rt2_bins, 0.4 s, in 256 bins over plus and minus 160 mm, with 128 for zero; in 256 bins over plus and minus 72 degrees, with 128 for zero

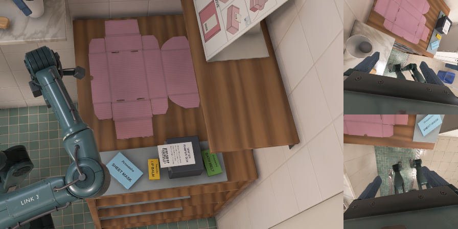R 351 36 1058, 0 0 -100, 0 -100 0, 110. L 384 368 1089, 32 -36 -88, -15 -93 32, 110. Base. Camera 316 -525 2156, 27 32 -91, 90 -43 11

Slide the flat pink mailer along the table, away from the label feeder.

0 128 128 128 128 128 128 0 138 118 130 125 123 125 0 128 128 128
